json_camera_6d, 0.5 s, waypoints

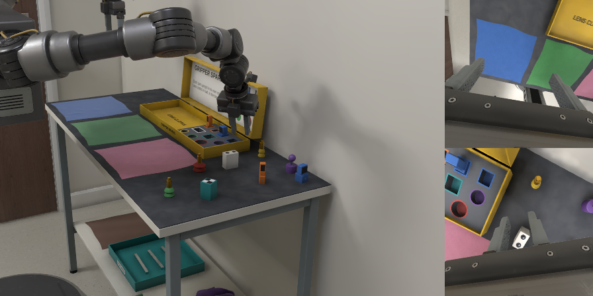R 54 -55 1608, 10 76 64, 94 14 -32, 31. L -401 -429 2021, -2 93 36, 53 32 -78, 110. Base. Camera 1436, 2 -93 -36
{"right": {"position": [0.054, -0.055, 1.608], "rotation": [0.338, -0.632, 0.697, 0.935, 0.143, -0.324], "gripper": 0.031}, "left": {"position": [-0.401, -0.429, 2.021], "rotation": [0.845, -0.179, 0.503, 0.534, 0.316, -0.784], "gripper": 0.110}, "base": [0.000, 0.000, 0.000]}

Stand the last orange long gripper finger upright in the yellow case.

{"right": {"position": [0.112, 0.003, 1.471], "rotation": [-0.036, -0.655, 0.754, 0.999, 0.007, 0.054], "gripper": 0.034}, "left": {"position": [-0.401, -0.429, 2.021], "rotation": [0.845, -0.179, 0.503, 0.534, 0.317, -0.784], "gripper": 0.110}, "base": [0.000, 0.000, 0.000]}
